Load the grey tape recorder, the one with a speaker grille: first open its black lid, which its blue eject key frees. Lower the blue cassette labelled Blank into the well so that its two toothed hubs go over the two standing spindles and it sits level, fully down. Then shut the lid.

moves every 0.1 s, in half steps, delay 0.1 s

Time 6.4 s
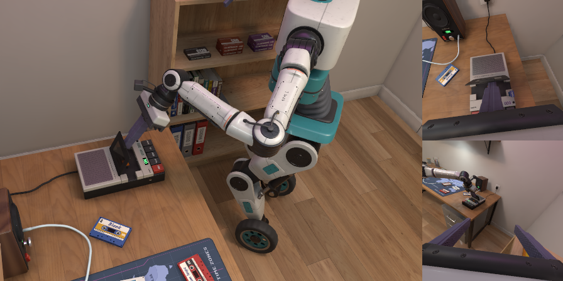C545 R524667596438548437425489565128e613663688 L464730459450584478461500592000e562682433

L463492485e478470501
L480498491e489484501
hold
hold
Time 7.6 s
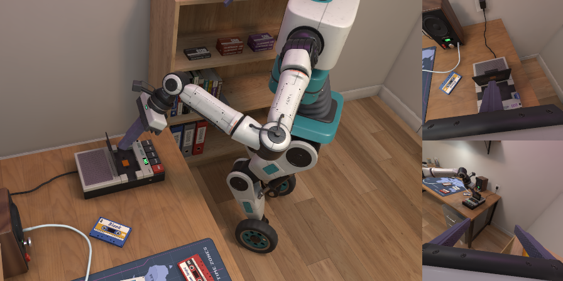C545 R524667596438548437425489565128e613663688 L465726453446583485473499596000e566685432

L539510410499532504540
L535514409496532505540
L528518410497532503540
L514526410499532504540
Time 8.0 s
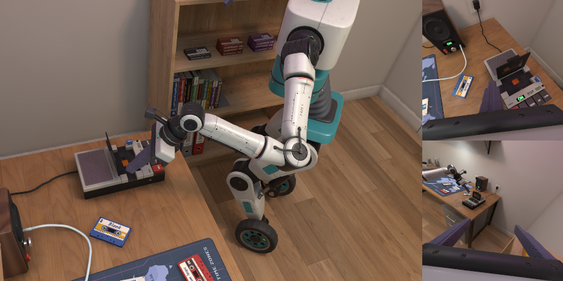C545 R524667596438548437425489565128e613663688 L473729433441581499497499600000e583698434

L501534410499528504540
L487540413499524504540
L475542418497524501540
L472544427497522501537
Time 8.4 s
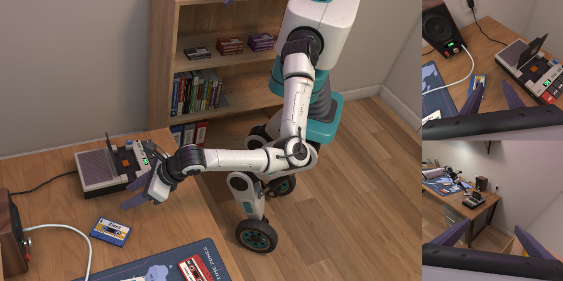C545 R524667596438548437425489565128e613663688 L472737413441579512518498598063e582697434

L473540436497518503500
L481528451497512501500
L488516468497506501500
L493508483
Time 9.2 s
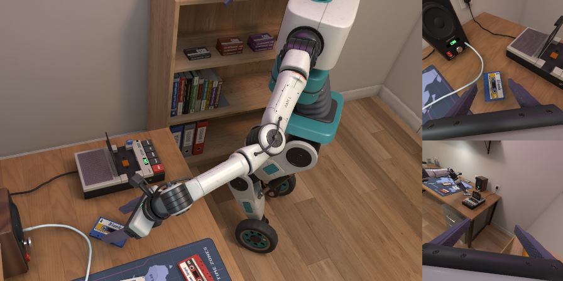C545 R524667596438548437425489565128e613663688 L466745399442579520532500595090e562688435

hold
hold
L493516502
L485532506
L486534504
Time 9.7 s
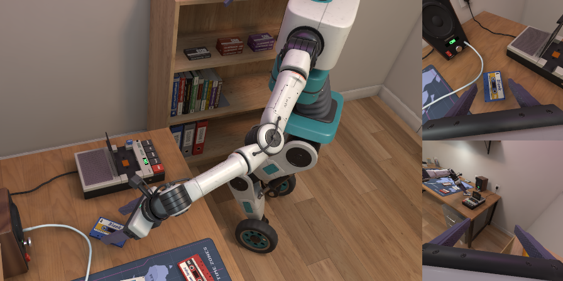C545 R524667596438548437425489565128e613663688 L465748400442579520532500595090e561688435

L491528501
L496522501
L499516502
L500510500
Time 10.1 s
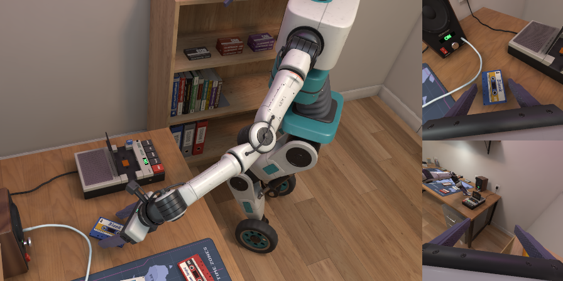C545 R524667596438548437425489565128e613663688 L463754400442579520532500595090e557689438

hold
hold
L500500500
L500500500500500500460
L500500500500500500460
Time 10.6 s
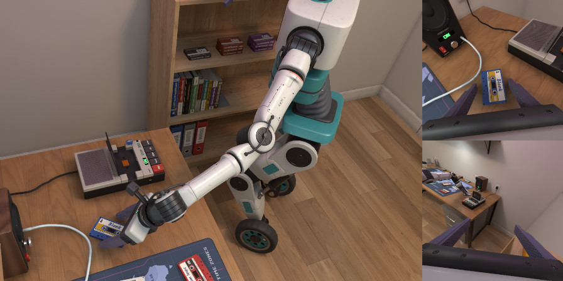C545 R524667596438548437425489565128e613663688 L463754400442579520532500595090e556689438

L500500500500500500460
L500500500500500500460
L500500500500500500460
L500500500500500500490
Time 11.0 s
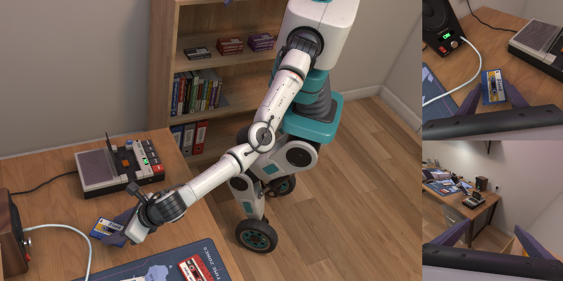C545 R524667596438548437425489565128e613663688 L463754400442579520532500595063e556689438

L500500500500500500490
L500500500500500500490
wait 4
L505484504500492500500e535516491
L511468506500484500500e565522482
L514470503500478500500
L513484506500472500500
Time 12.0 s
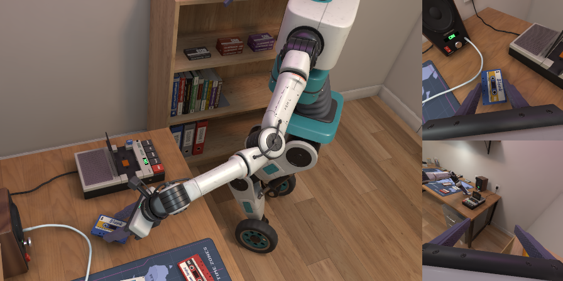C545 R524667596438548437425489565128e613663688 L465750401440579514524500597063e564692436

L513494506500466500500
L515498505502464501500
L515500505502466501500
L515502505500466500500
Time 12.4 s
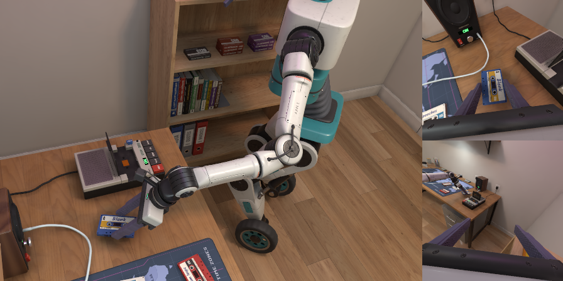C545 R524667596438548437425489565128e613663688 L468749402439579499498500600063e576695434

L515502505500466500500
L516502508502466501500
L516502508502466501500
L519504506500466500500
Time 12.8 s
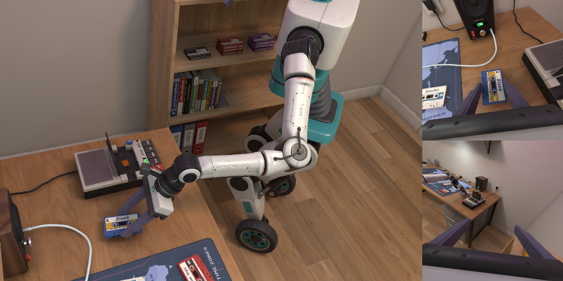C545 R524667596438548437425489565128e613663688 L471749403441579483472500596063e583698435

L517502506500464500500
L517502506500464500500
L519502506500466500500
L519502506500466500500
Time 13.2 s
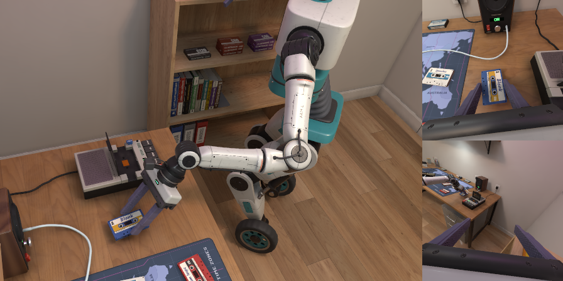C545 R524667596438548437425489565128e613663688 L476750404448579467447500585063e585702436

L519502506501464498500
L519502506501464498500
L521502507500466500500e486506504
L520502509500466500500e485492495
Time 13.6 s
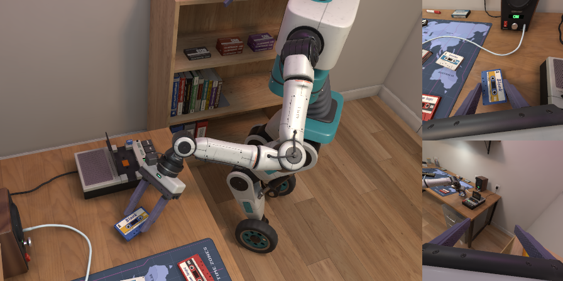C545 R524667596438548437425489565128e613663688 L480750406459579455426500567063e583705439

L518502508500466500500e480482489
L517502506500468500500e479476488
L515506505502476501500e482480490
L513510506502482501500e487486494
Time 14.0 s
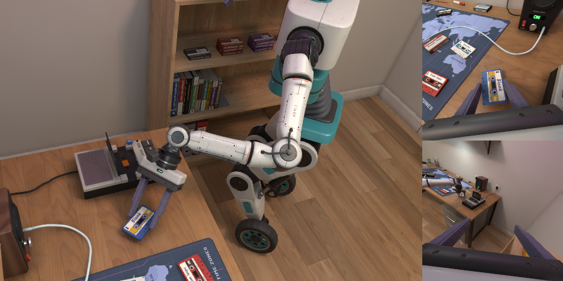C545 R524667596438548437425489565128e613663688 L484750407471578445412500547063e579702437

L511516506500486500500e489492496
L507518504500490500500e491492497
L506516502501494498500e494494498
hold
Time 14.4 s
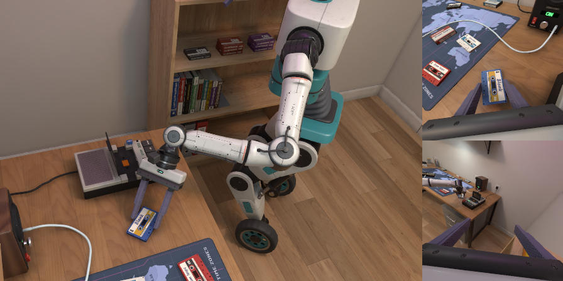C545 R524667596438548437425489565128e613663688 L486754408476579443408500538063e577699436

hold
L502500501500500500522
hold
L500500500
hold
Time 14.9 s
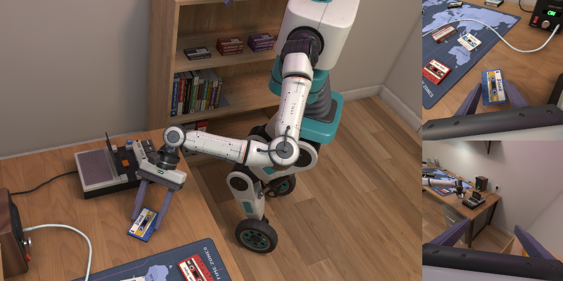C545 R524667596438548437425489565128e613663688 L487754408477579443407500538063e577699436

hold
hold
L500500500500500500535
L498484499500506500500e505486491
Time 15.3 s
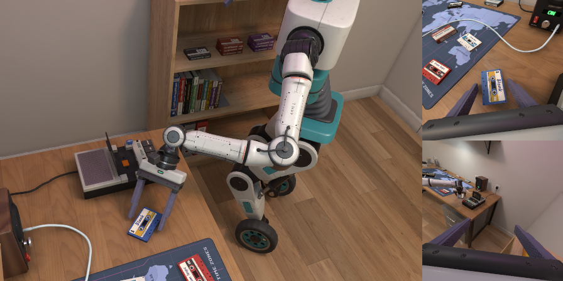C545 R524667596438548437425489565128e613663688 L486754408477579443407500538085e577699436

L498464499500514500500e513466479
L498464499501522498500e524468481
L498478499501528498500e533488490
L499492497503532499500e538496494
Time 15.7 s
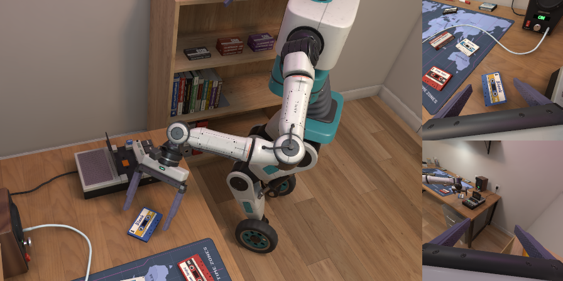C545 R524667596438548437425489565128e613663688 L486749408471579445412501547120e579694433

L499496497501534498500
L498498499501534498500
L497498501500534500500e534510505
L498500499500534500500
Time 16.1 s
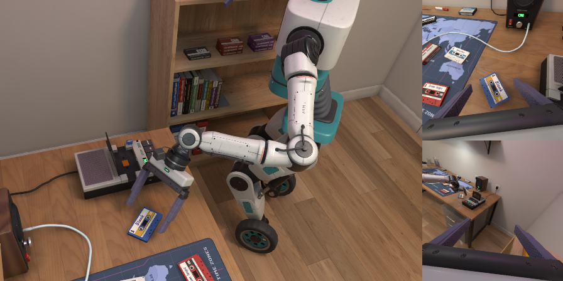C545 R524667596438548437425489565128e613663688 L486747408460580455427501568120e588693432

L498500499501534498500
L498500499501534498500
L500500500501534498500
L502500501501534498500e518500502
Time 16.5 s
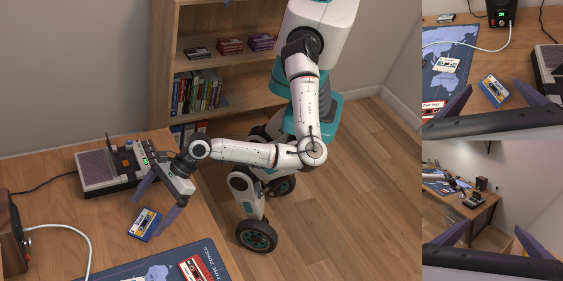C545 R524667596438548437425489565128e613663688 L485747408450580468447502585120e594693432

L500500500501534498500e513512506
L500500500503534499500e508518509
L502500501501536498500
L502500501500536500500
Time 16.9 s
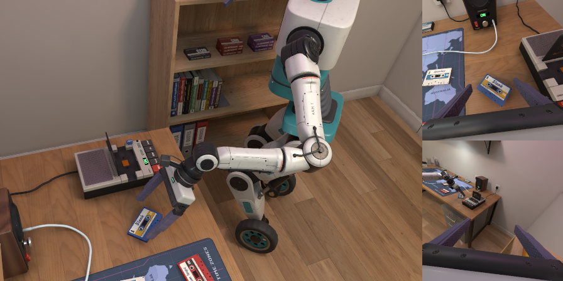C545 R524667596438548437425489565128e613664688 L485747408445581483472501596120e597695433

L502500501500534500500
L502500501501534498500
L502502501501536498500
L503500499501536498500
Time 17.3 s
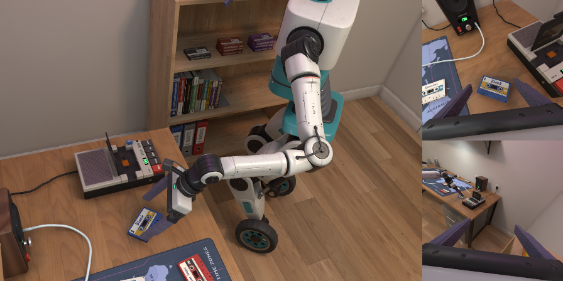C545 R524667596438548437425489565128e613663688 L486747408443582498498501600120e596693432

L504500499501534498500
L504498501500532500500
L504500501500530500500
L502500501499522497500
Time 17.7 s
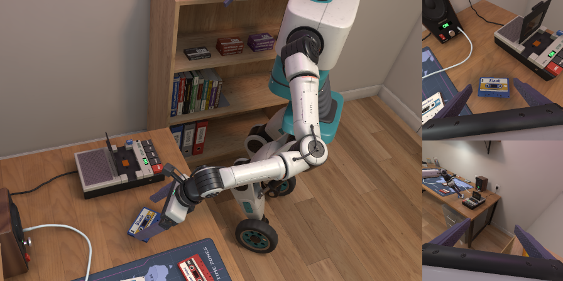C545 R524667596438548437425489565128e613663688 L487747408445582514525500597120e592692431

L502500501499514497500
L502500501500508500500
L503502499500504500500
L501502498
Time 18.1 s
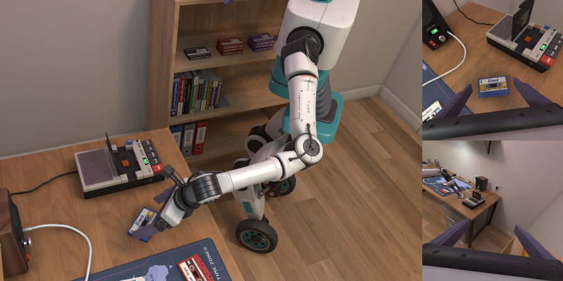C545 R524667596438548437425489565128e613663688 L487747408447582521537500593120e588691431

hold
hold
hold
hold
L493518502
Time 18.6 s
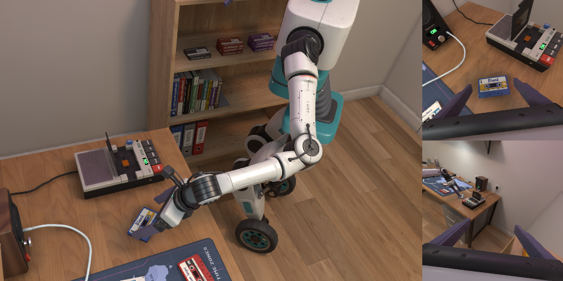C545 R524667596438548437425489565128e613663688 L487747408448583521538500593120e588691430

L488534504
L490532503
L497524501
L499514502
